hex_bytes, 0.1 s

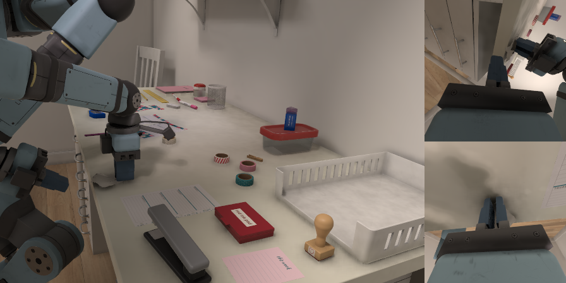R -182 327 718, 0 100 1, 41 1 -91, 8. L -302 333 664, 79 50 36, 45 -86 22, 0. Camera 341, 2 32 95, 100 -6 0

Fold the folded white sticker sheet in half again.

8417FE800800800800E74800800800800800800FF4
